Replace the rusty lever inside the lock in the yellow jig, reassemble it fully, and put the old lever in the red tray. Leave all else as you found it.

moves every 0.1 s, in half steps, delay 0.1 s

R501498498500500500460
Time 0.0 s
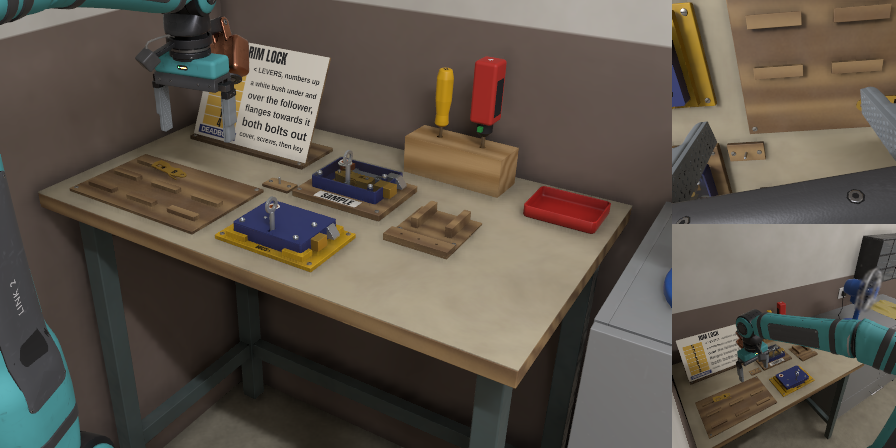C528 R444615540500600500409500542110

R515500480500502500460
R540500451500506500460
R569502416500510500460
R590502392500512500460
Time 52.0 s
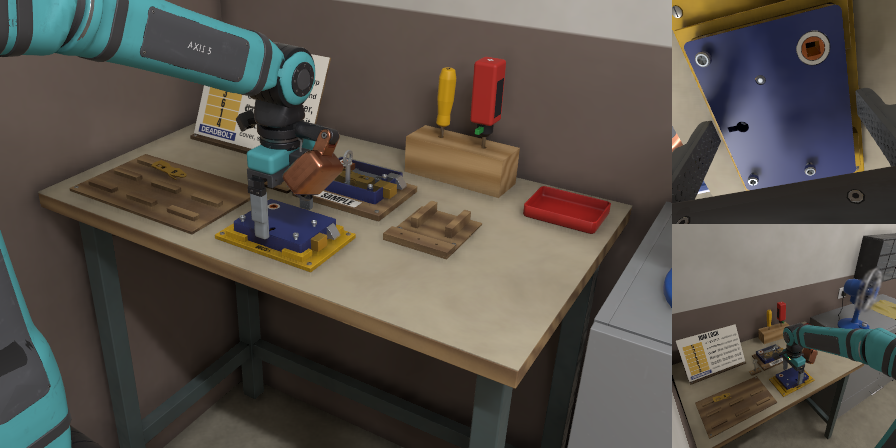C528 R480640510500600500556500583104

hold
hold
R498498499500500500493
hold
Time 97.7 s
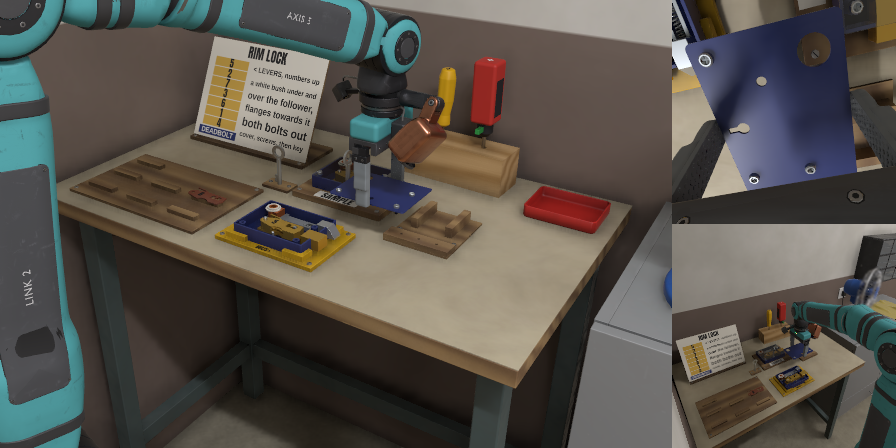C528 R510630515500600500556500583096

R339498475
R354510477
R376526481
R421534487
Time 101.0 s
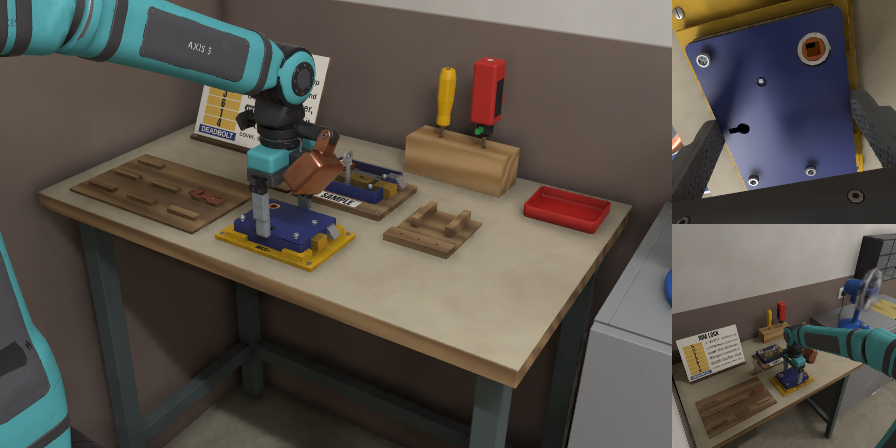C528 R480639510500600500555500583096

R498498499500500500510
R498498499500500500508
hold
hold
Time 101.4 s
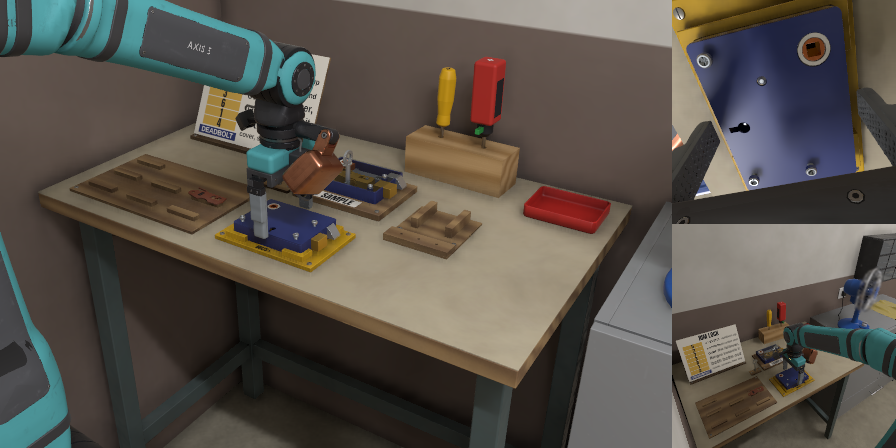C528 R480639510500600500556500583104

R501478498
R504440500
R525406508505500504470
R559394524512498513500
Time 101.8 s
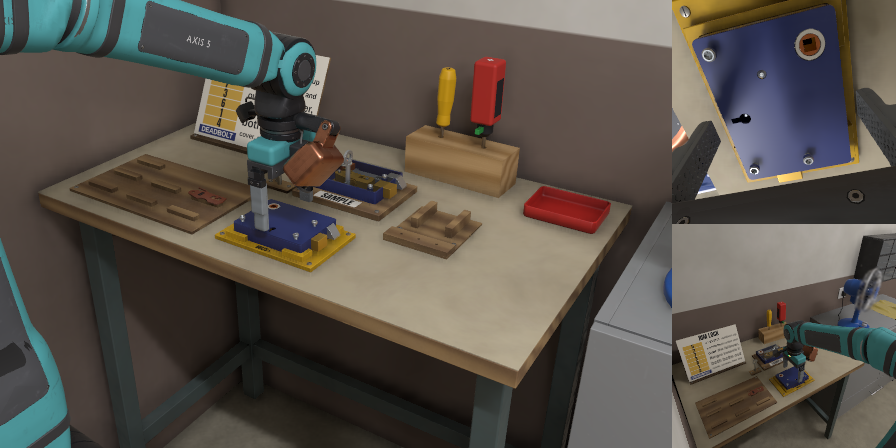C528 R481631511499600501555500583083

R594398539519496523500
R616406548523494529500
R623408548525494530500
R623410548526494530500
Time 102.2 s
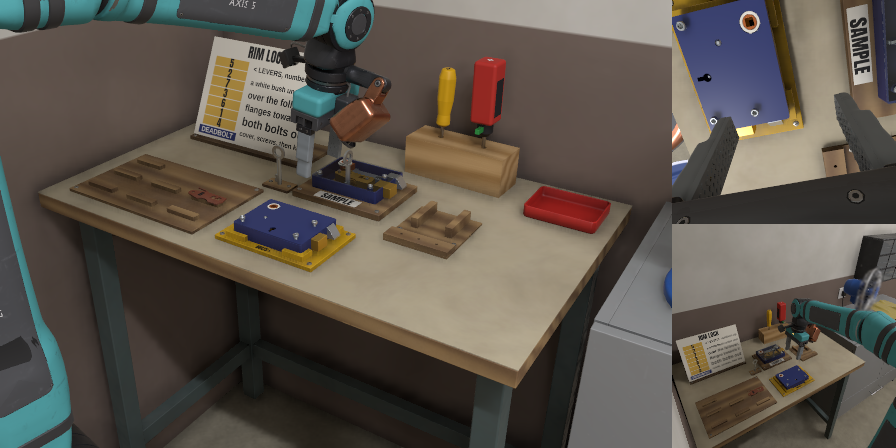C528 R499614518484598512553498585074

R623410548526496530500
R623410548526496530500
R624408551527496529500
R624408551527494529500
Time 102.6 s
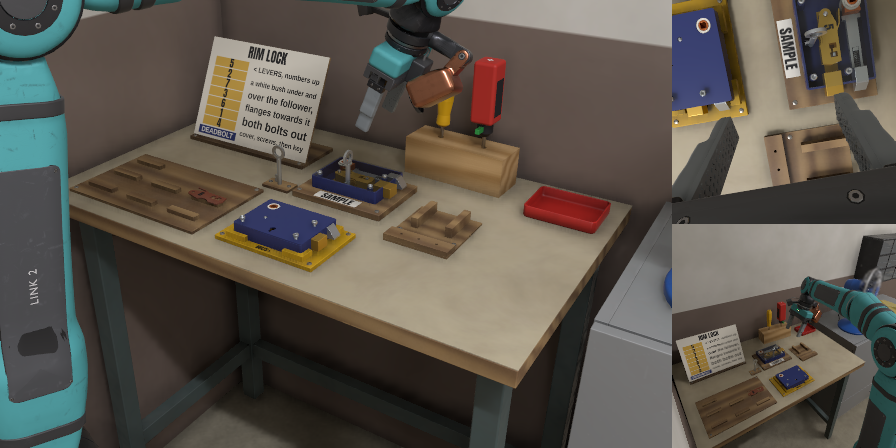C528 R523597528465589528551493585074

R622406550527494529500
R623408548527496529500
R626418550529496529500
R631438554530496532500
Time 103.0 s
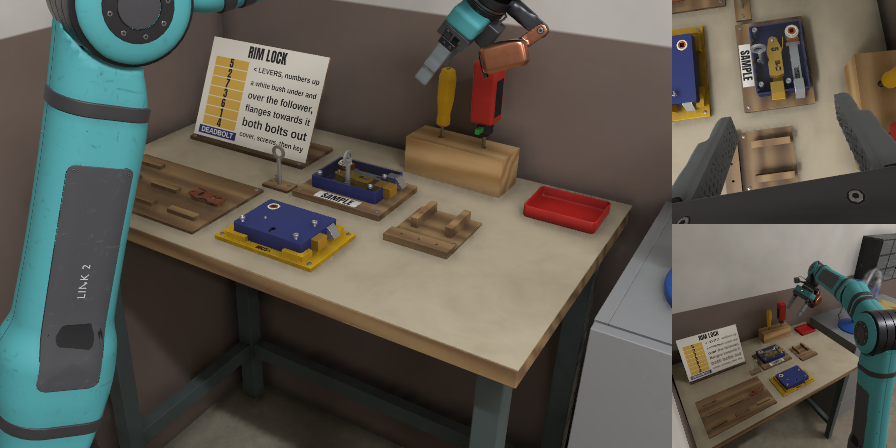C528 R542583536451578539551489586074

R629482553529496529500
R618536549527496529500
R602584542525498523500
R588616534521498522500
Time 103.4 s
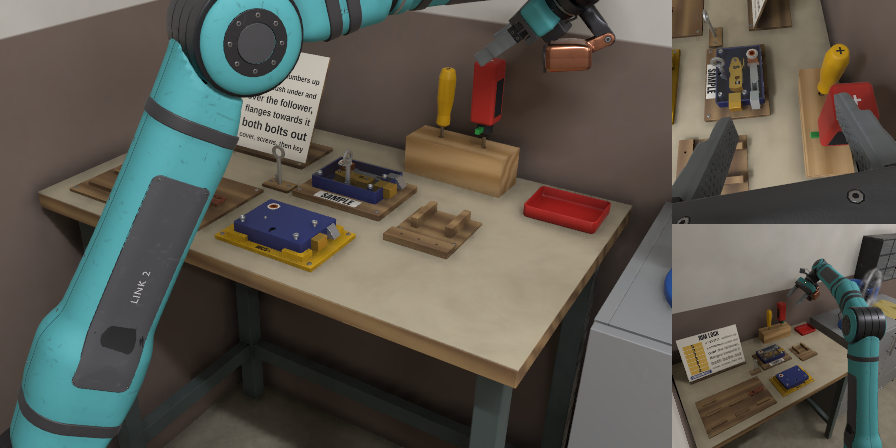C528 R566588545437560550551483584074

R566626534517498518500
R540624540514498514500
R512598539511500509500
R493560532507500505500
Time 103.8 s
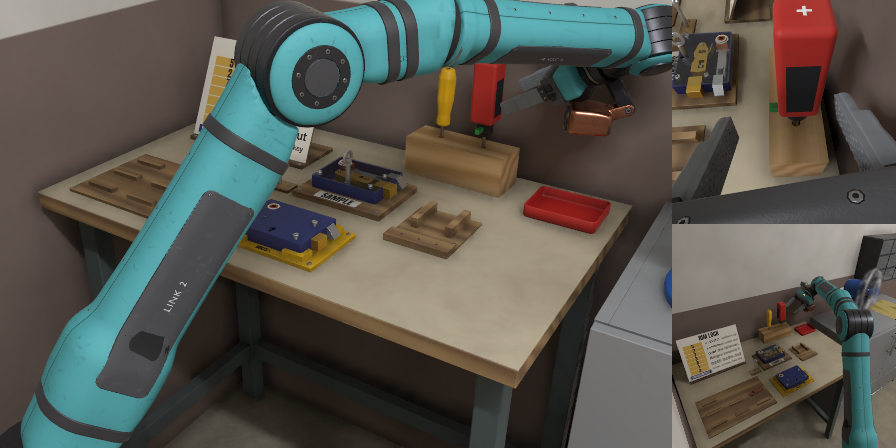C528 R573607551432551553551481584074

R487524516
R489504506
hold
hold
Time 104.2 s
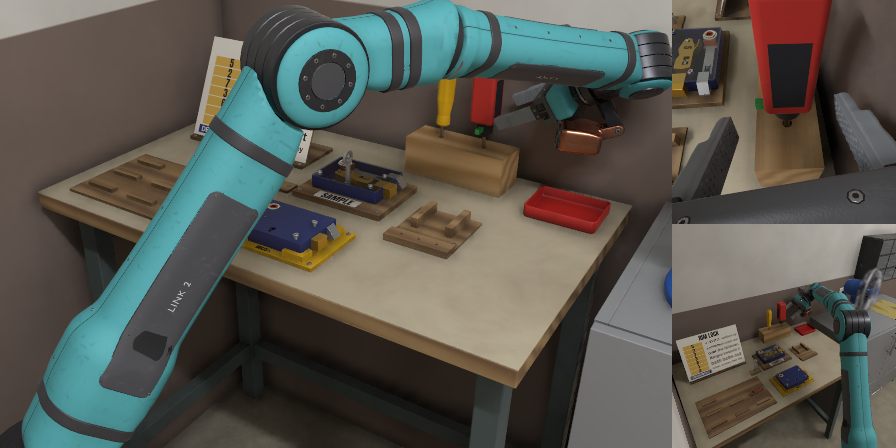C528 R572611553432550554552480583074

hold
hold
hold
hold
R496496500
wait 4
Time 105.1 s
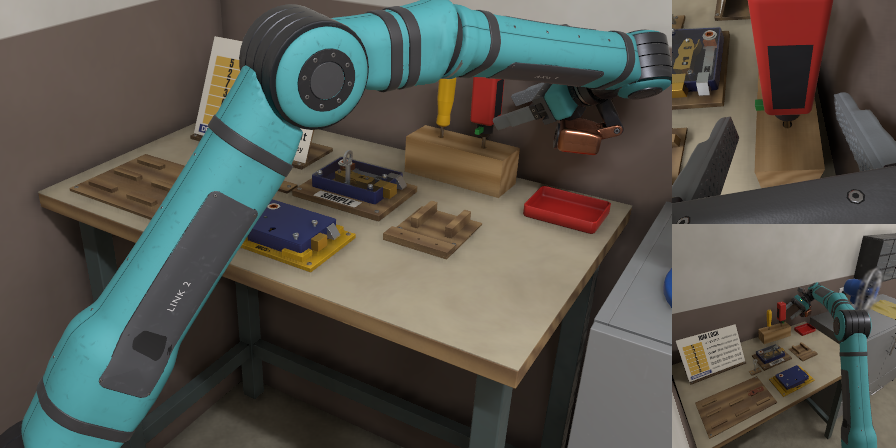C528 R572611553432550554552480583074

R479510513
R461524527500502500500
R446534541
R447532539
R463524528501502498500
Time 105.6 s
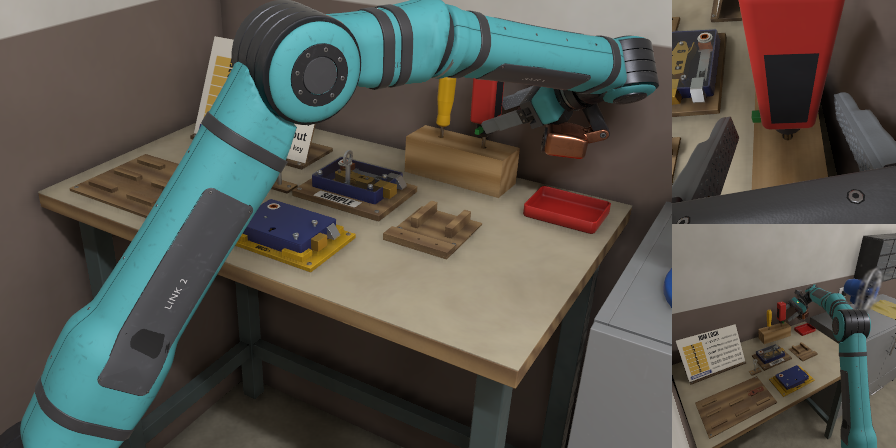C528 R565615558432550554552480583074

R476512516
R490502504
hold
hold
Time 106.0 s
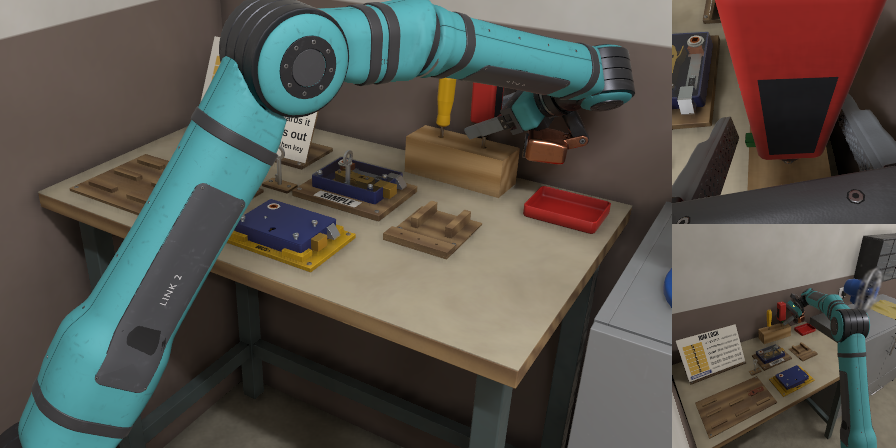C528 R562618561433550555553480583074

R498496499500500500473
hold
hold
hold
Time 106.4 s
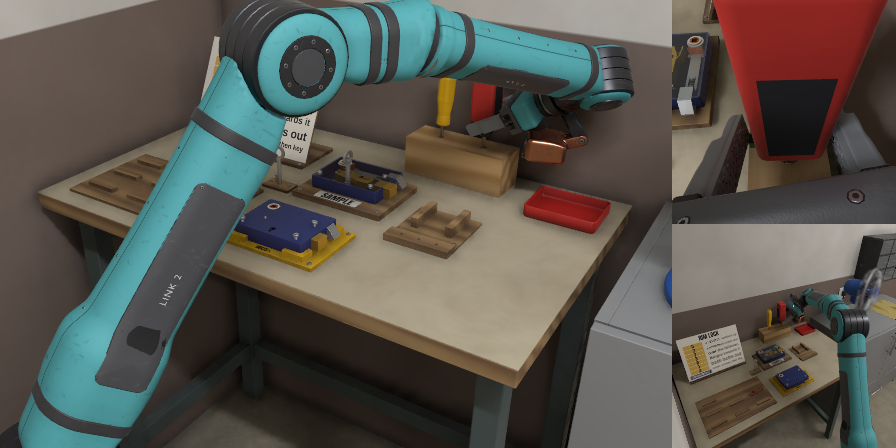C528 R562618561433550555553480583047

hold
hold
R498498499500500500527
hold
hold
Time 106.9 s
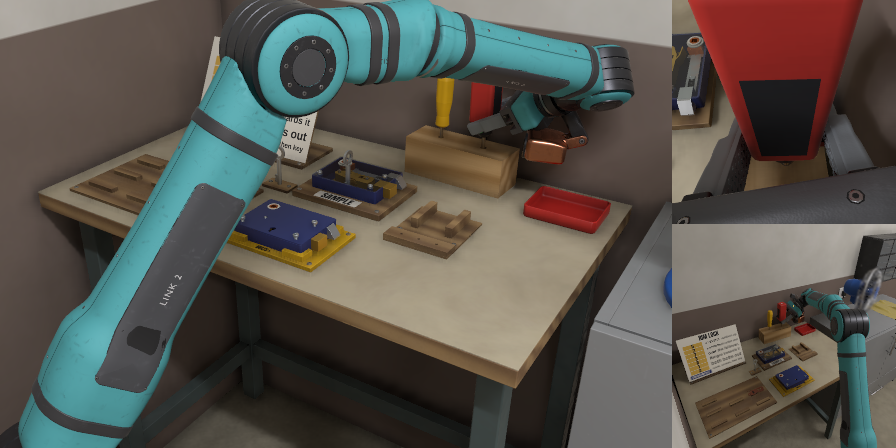C528 R562618561433550555553480583074

hold
R496496498
hold
R499486497494502498500
R501468498485504494500
R502454496474510489500
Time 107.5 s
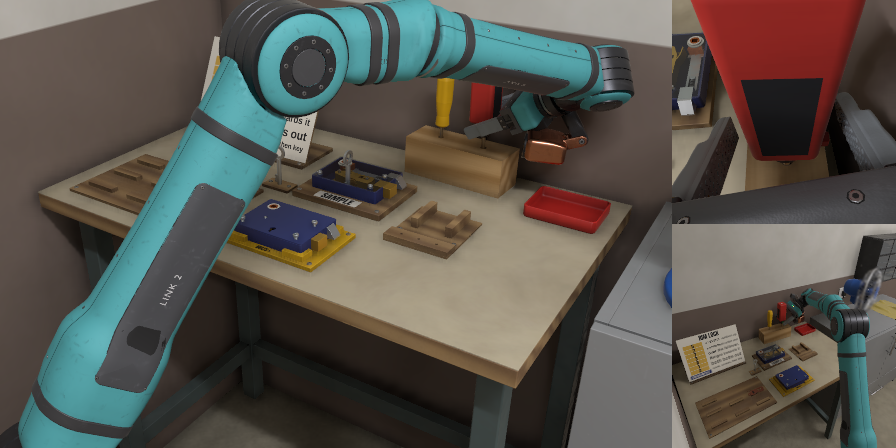C528 R562617561433551555553481583074

R502450496463514485500
R504458495458516481500
R506466496457516478500
R504476495461514473492
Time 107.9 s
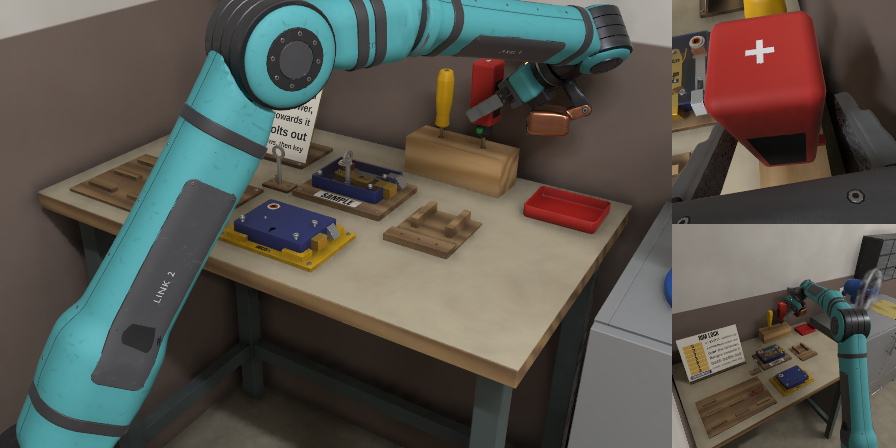C528 R563610561443568546558494581074

R503486497465508468500
R499494497469504465500
R501498498471500464500
R500498496472500463500
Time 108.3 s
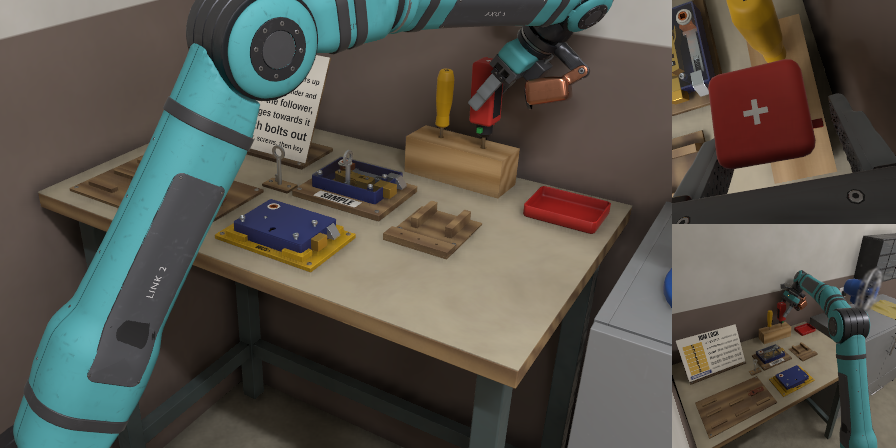C528 R564608560459585533562500578066

R502498496472500463500
R500498496472500463500
R502496496473500465500
R502494496473500465500
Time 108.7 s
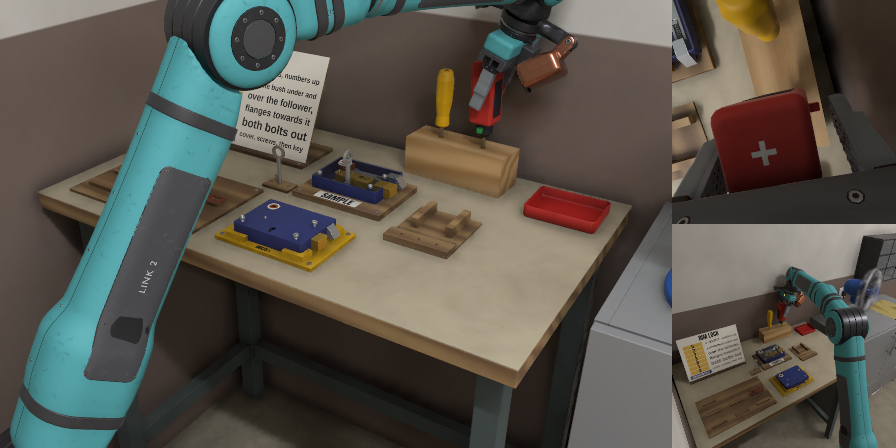C528 R564608560479596517562499578066

R502494496474500468500
R501496498479500472500
R499498497486500481500
R498498499493500491460
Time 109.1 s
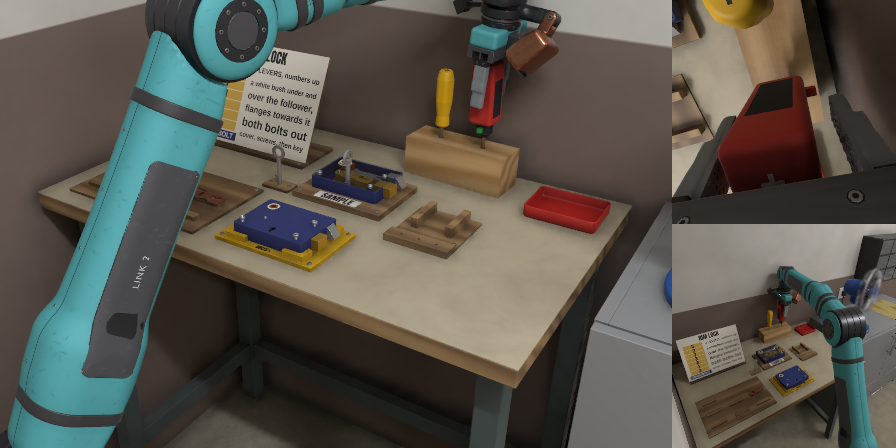C528 R565608559497600503562499579066

R496498498499500497460
R498498499500500500460
R498498499500500500490
R498498499500500500490
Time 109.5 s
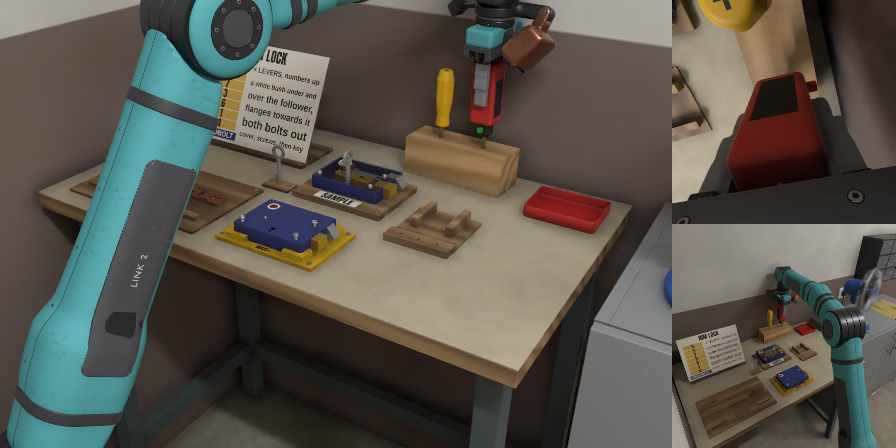C528 R565608559500600501562499579042

R498498499500500500490
hold
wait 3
R496472498
R496442498
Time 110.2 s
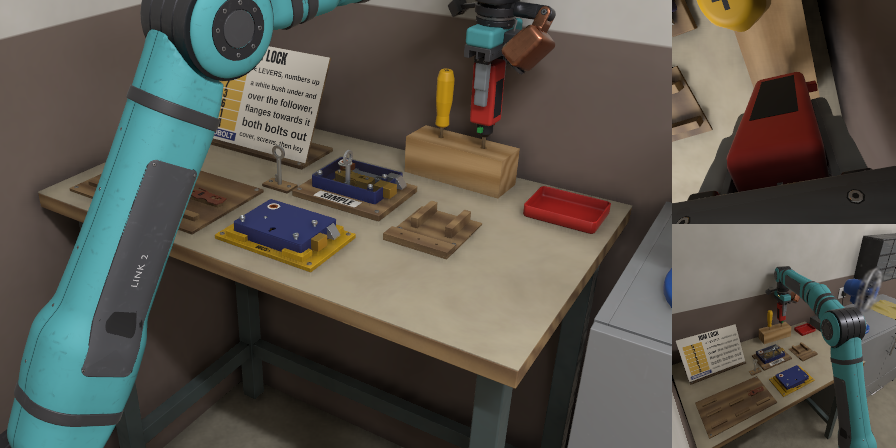C528 R565608559499600501562500579042

R496398498
R490378494
R457390478
R415424459
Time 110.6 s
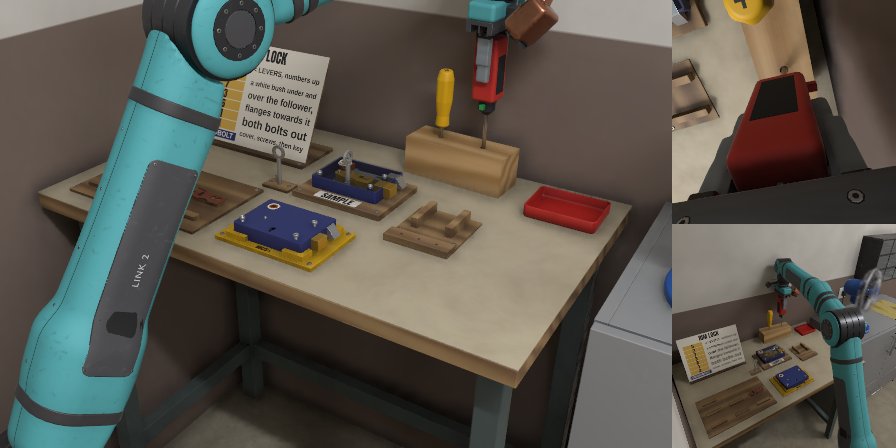C528 R564592559500600501562500579042

R379460442
R363482433
R361498432
R360502431
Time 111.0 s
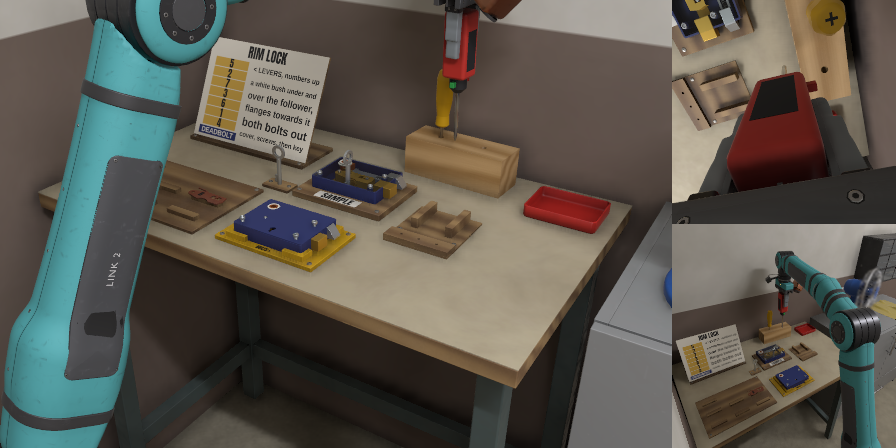C528 R544586549500600501562499579042

R360502431501500503500
R360500431
R360500431
R360500431
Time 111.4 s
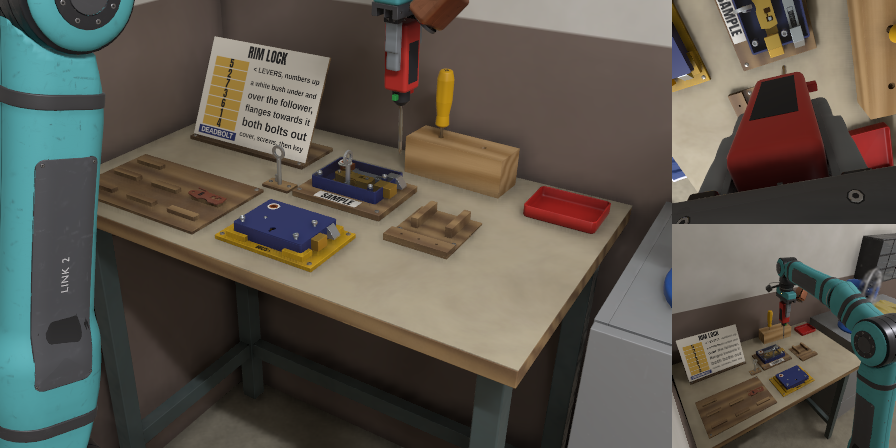C528 R517587536499600502562499579042

R360500431
R360500431
R361500432
R360500431
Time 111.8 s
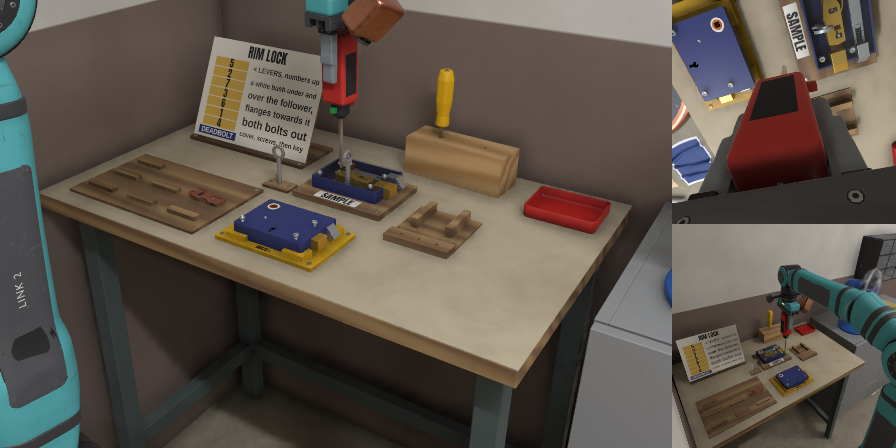C528 R493588524499600502562499579042

R362500430
R365506434
R388530445
R417554459501500503500
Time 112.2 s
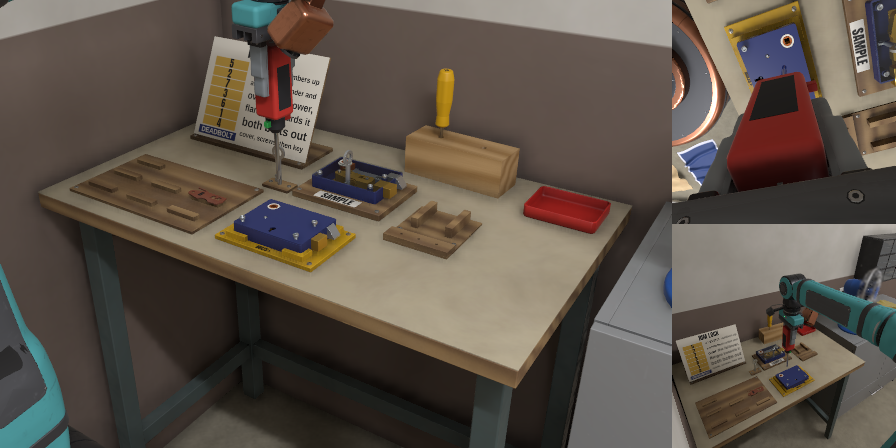C528 R472589514499600502562499579042

R455558477
R480540490
hold
R498502499
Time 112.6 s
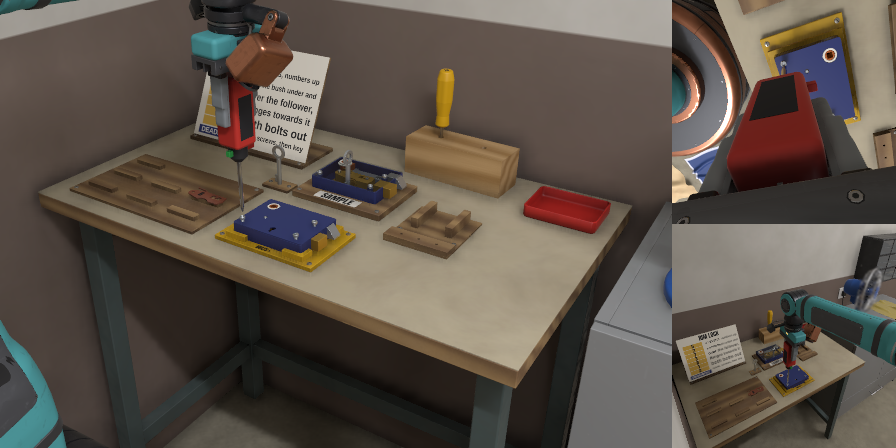C528 R464599510498600502562500579042

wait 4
R501496498
hold
hold
hold
R501498498
R501502498
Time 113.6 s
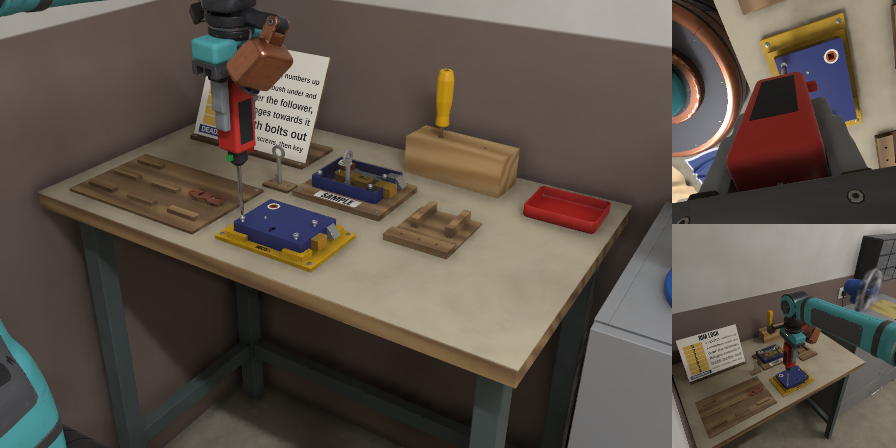C528 R464599510498600502562500579042

R501508498
R498512499
R498514499
R498516499
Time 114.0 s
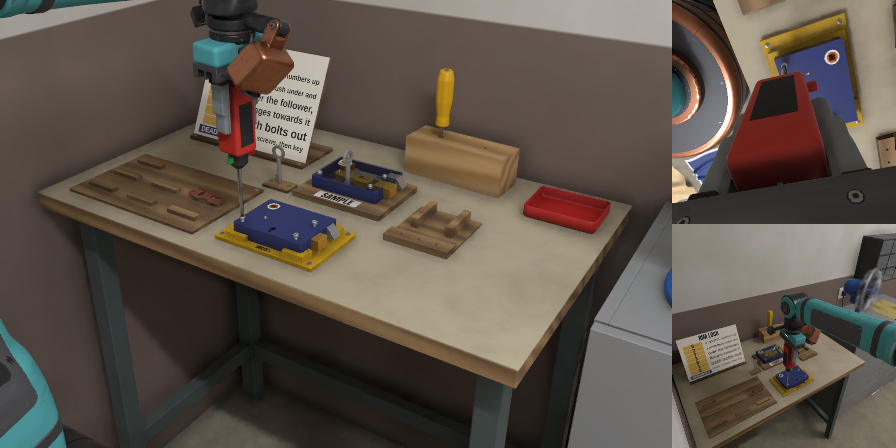C528 R464600510498600502562500579042

hold
R500512500
hold
hold
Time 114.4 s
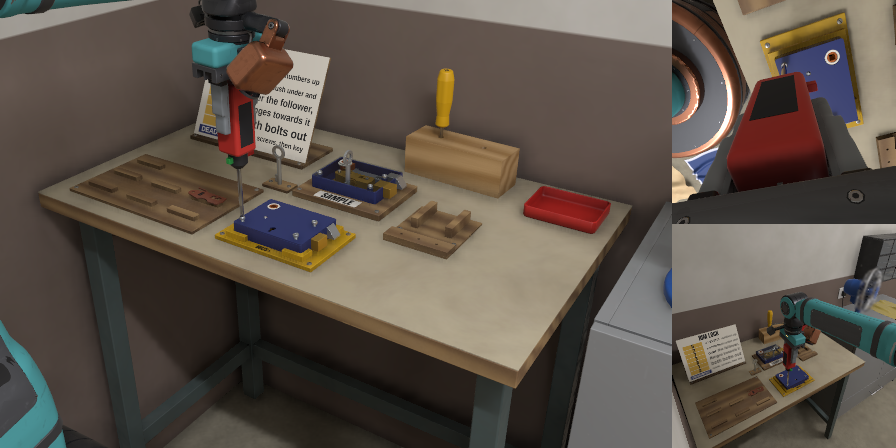C528 R464600510498600502562500579042

hold
R499512497
hold
hold
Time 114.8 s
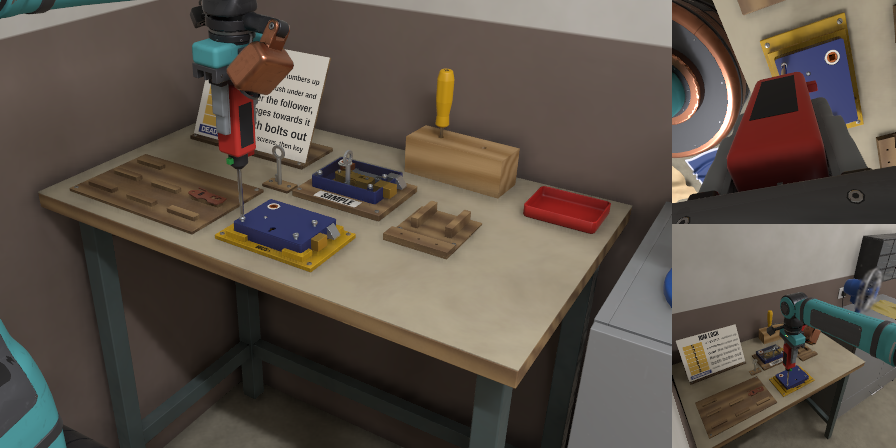C528 R464601510498600502562500579042

hold
hold
hold
hold
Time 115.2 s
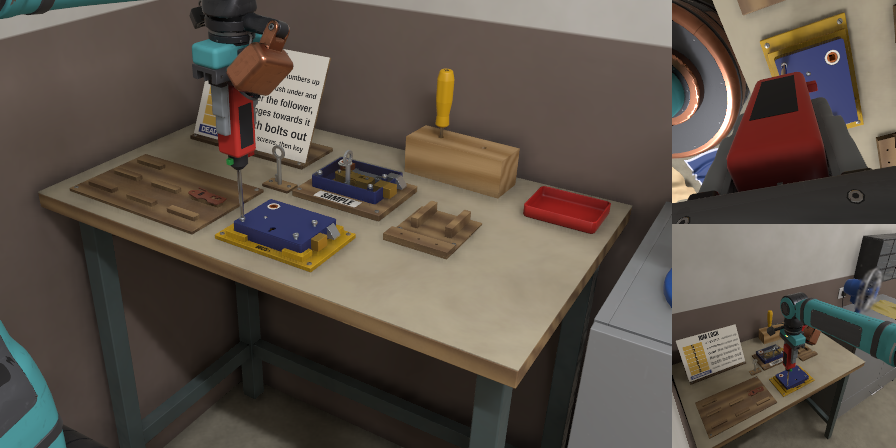C528 R464601510498600502562500579042

R500512500
hold
hold
hold
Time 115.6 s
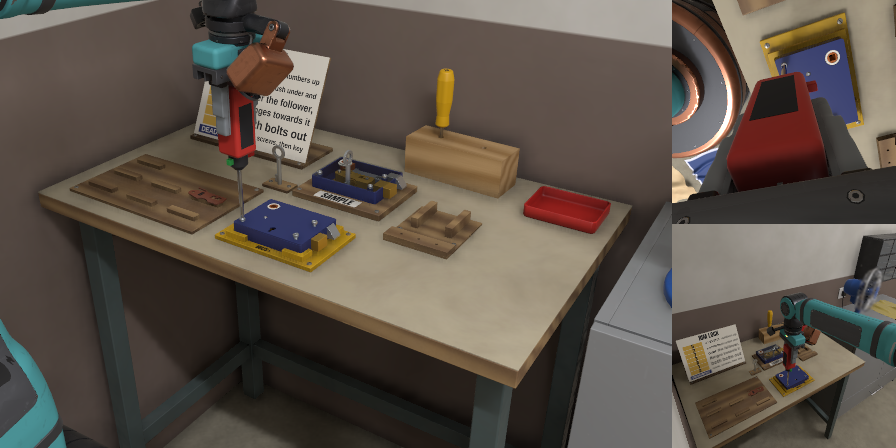C528 R464601510498600502562500579042

hold
hold
R499510497
R499512497
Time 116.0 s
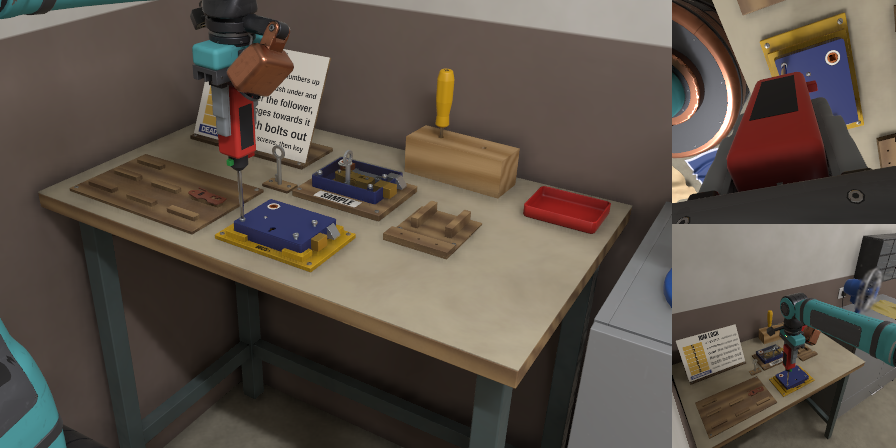C528 R464601510498600502562500579042

hold
hold
hold
hold
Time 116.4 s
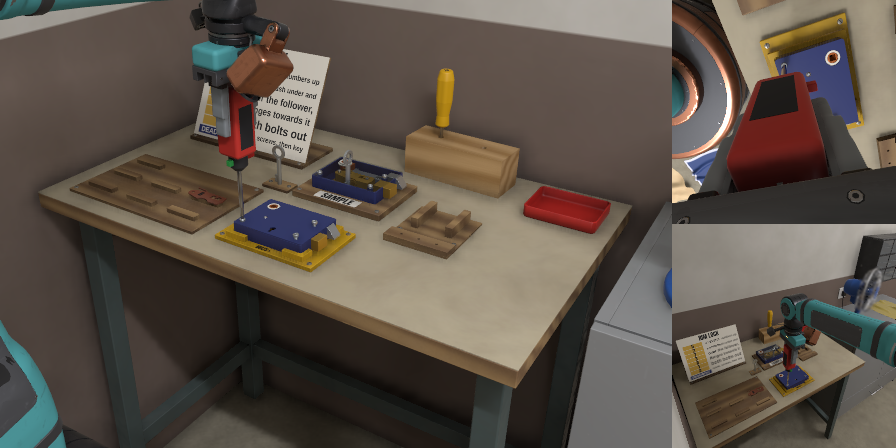C528 R464601510498600502561500579042

hold
hold
hold
hold
hold
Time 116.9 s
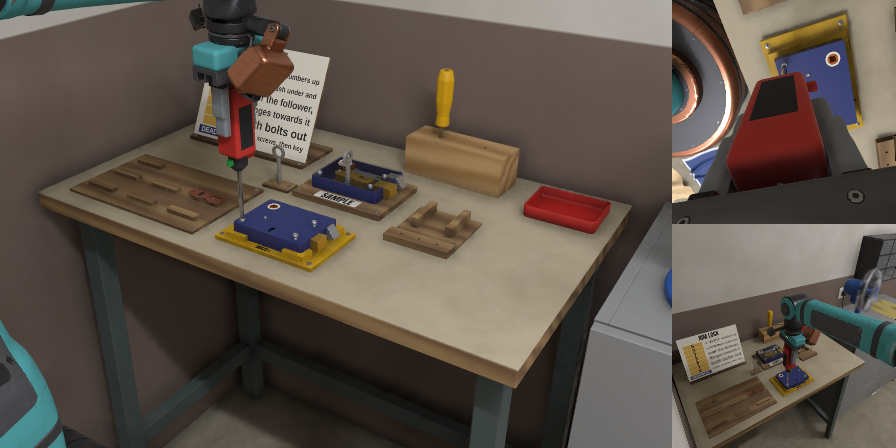C528 R464601510498600502561500579042

R500512500
hold
R500512500500496500500
R501512498501490498500
hold
R499510497501494498500
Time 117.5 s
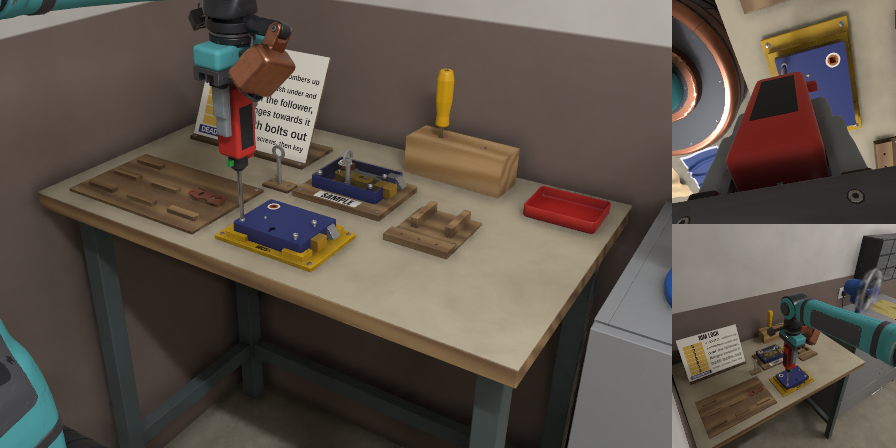C528 R464601510498600502558500582042

hold
hold
R500500500
R501490498
R509478493
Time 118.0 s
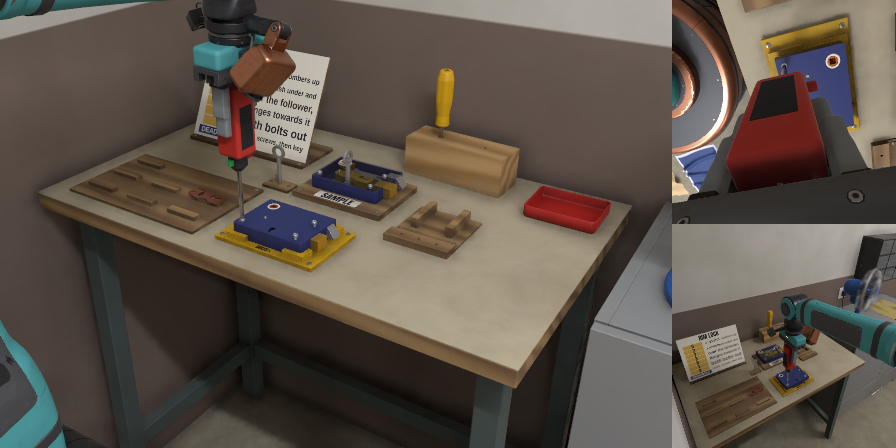C528 R464601510498600502557500582042

R523466481501502498500
R548468463501504498500
R568480450500506500500
R585492442500508500500
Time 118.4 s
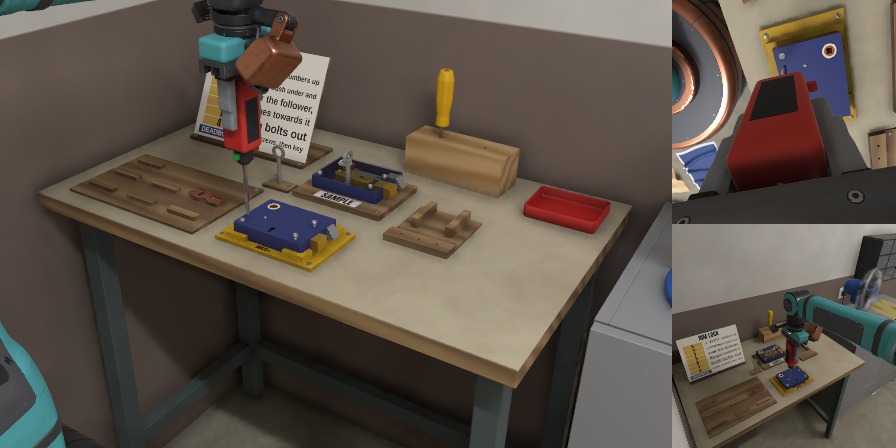C528 R471597505498600502558499581042

R585498442498508499500
R570504451498506499500
R549510464498504499500
R525510480
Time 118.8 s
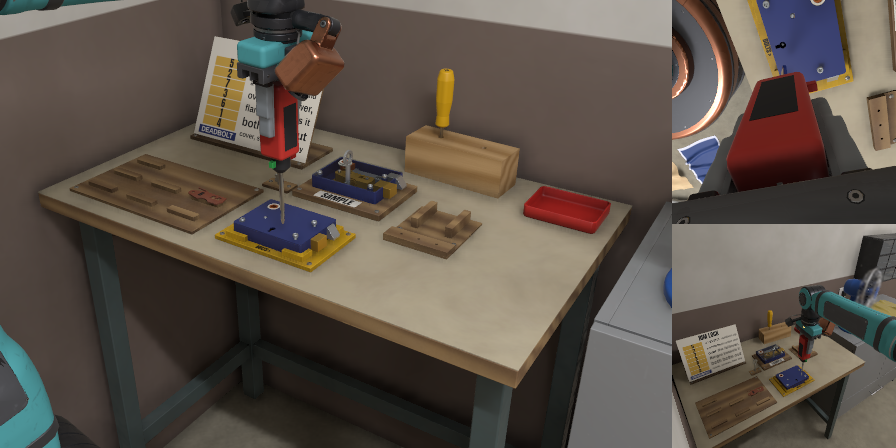C528 R483598497498600502561500579042

hold
hold
hold
R499496497
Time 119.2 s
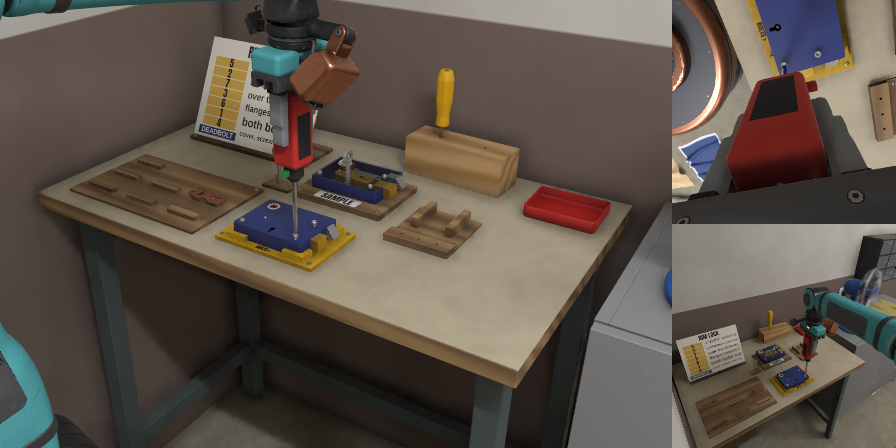C528 R485599495498600501562500579042

R499502497
R499508497
R498512499
R498512499
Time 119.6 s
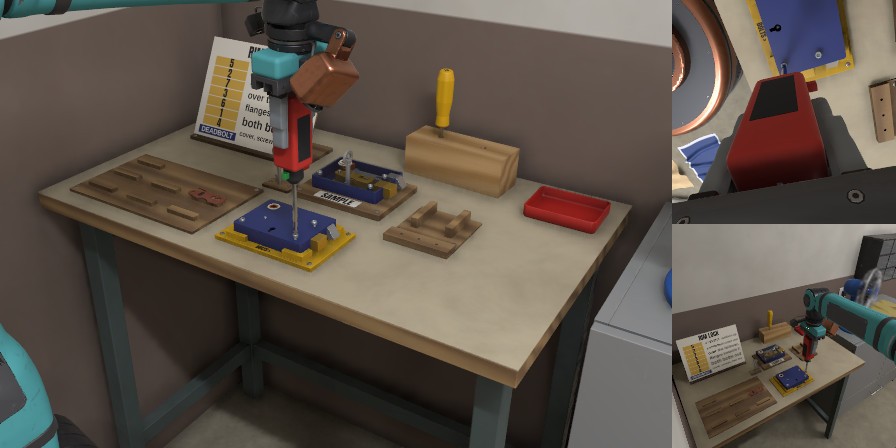C528 R485600495498600502562500579042

R498512499
hold
hold
R501512498
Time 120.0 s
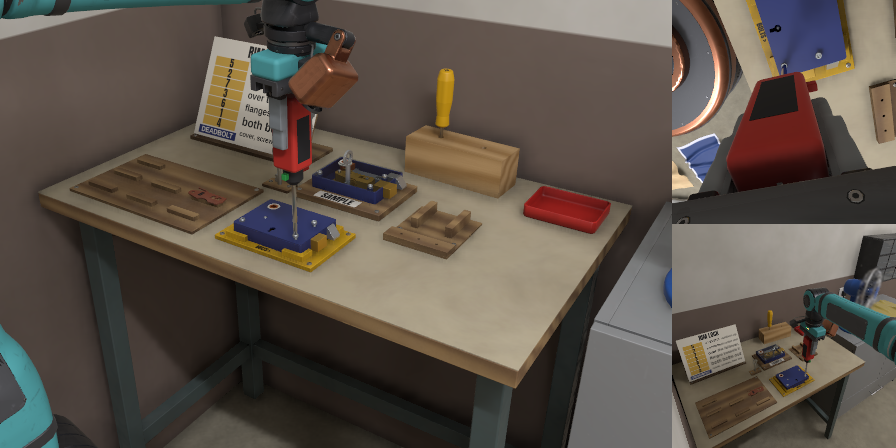C528 R485600495498600502562500579042

hold
hold
hold
hold
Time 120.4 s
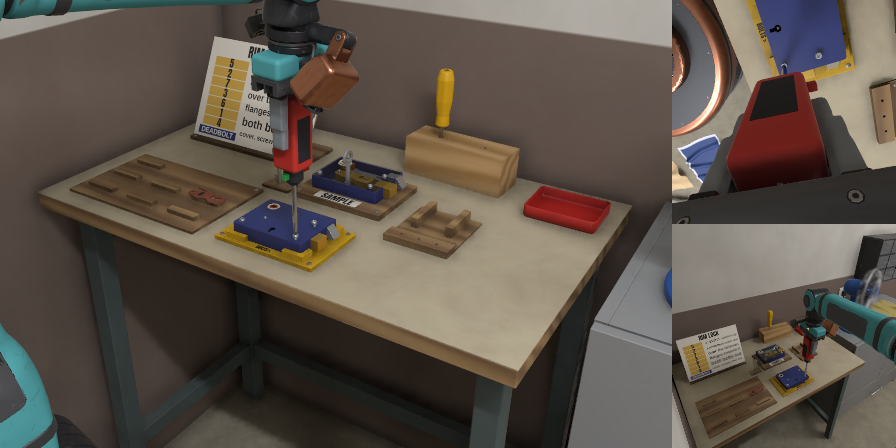C528 R485601495498600502562500579042

hold
hold
R499512497
hold
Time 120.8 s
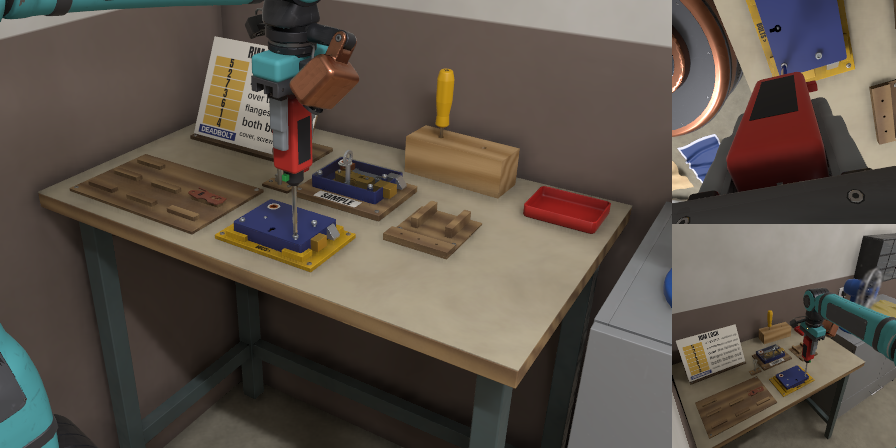C528 R485601495498600502562500579042

hold
hold
hold
hold
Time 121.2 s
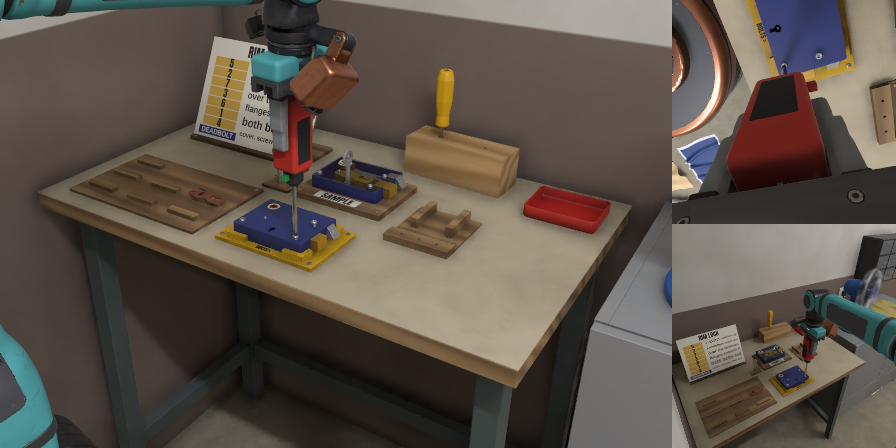C528 R485601495498600502562500579042

R498512499
hold
hold
hold
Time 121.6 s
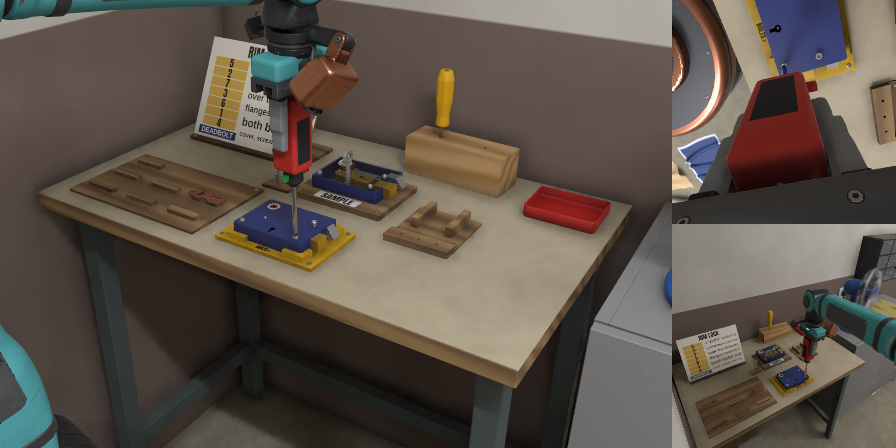C528 R485601495498600502562500579042

hold
hold
R501512498
hold
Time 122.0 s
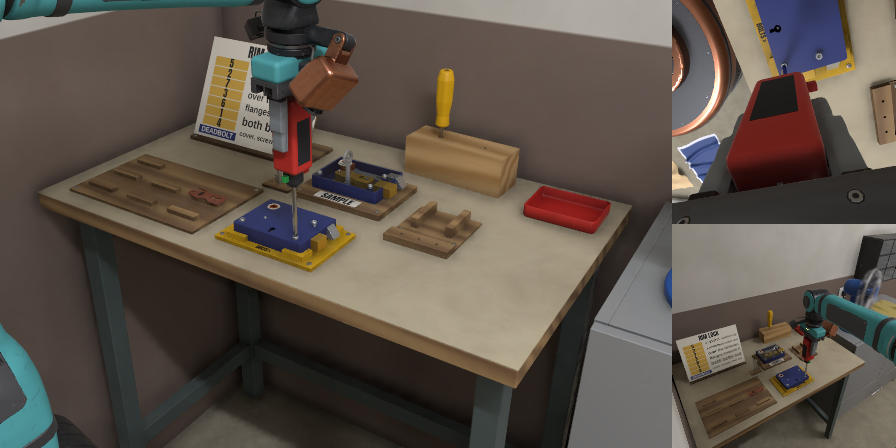C528 R485601495498600502562500579042

hold
hold
hold
hold
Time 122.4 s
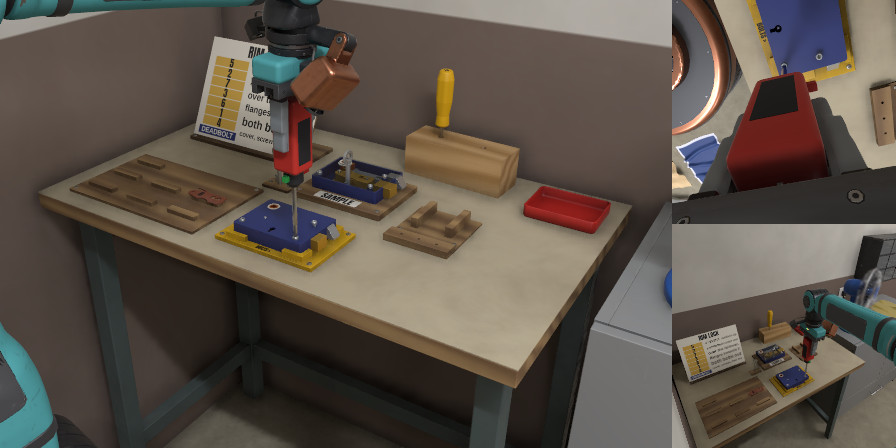C528 R485601496498600502560500580042

hold
R499512497
hold
hold
R499512497501498498500
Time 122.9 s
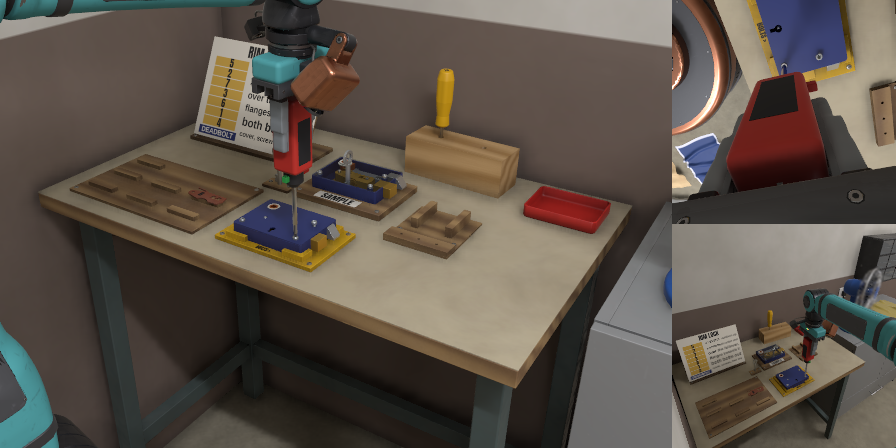C528 R485601495498600502561500579042

R499512497501492498500
R499512497501490498500
hold
R500512500
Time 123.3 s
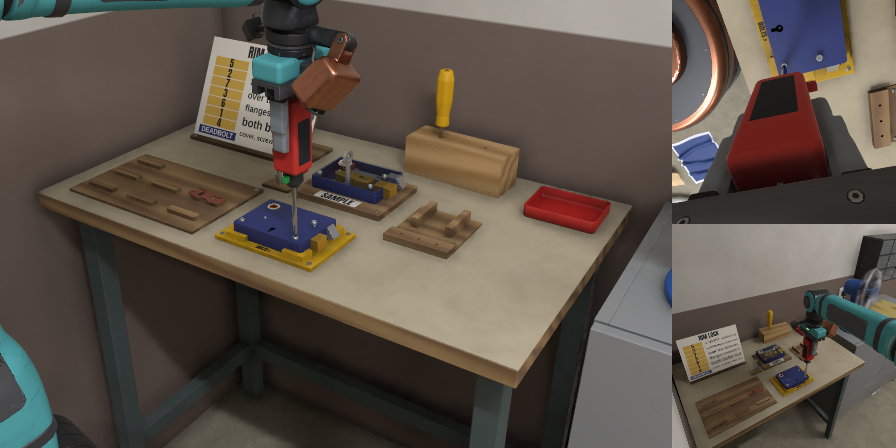C528 R485601495498600502557499582042

hold
hold
R501500498
R502488501
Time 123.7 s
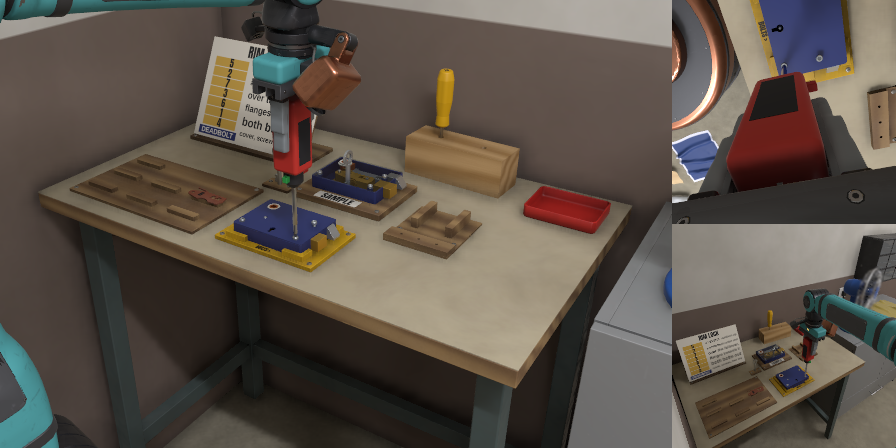C528 R485601495498600502557500582042

R514474519501504498500
R525466539501508498500
R534478553501510498500
R533500550500510500500
